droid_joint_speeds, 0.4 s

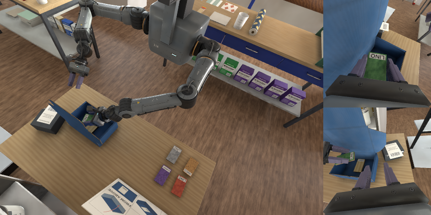R joints 82 77 -87 122 -35 -26 -75, 574 -307 200, 79 20 -58, 25 -97 0, 38. L joints 85 11 -98 64 -29 13 -100, 663 -124 135, 28 -74 -62, -94 -35 1, 55. Torso joints 355. Base. Camera 853 360 944, -51 -20 -84, -53 84 12

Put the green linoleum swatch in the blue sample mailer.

[0.00, 0.00, 0.00, 0.00, 0.00, 0.00, 0.00, 0.59, 0.00, -0.40, -0.11, -0.62, 0.00, 0.43, -0.18, 0.52, 0.000, 0.000, 0.000, 0.000]
